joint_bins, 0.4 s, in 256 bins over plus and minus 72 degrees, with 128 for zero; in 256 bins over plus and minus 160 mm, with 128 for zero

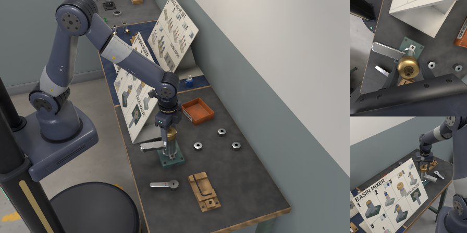R joints 55 34 92 0 54 20, 307 -354 1010, 0 0 -100, 97 26 0, 53. Torso joints 581. Base. Camera -256 -941 1870, 51 51 -69, 70 -72 -1

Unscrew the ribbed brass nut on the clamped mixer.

128 128 128 128 128 48 101 128 128 128 128
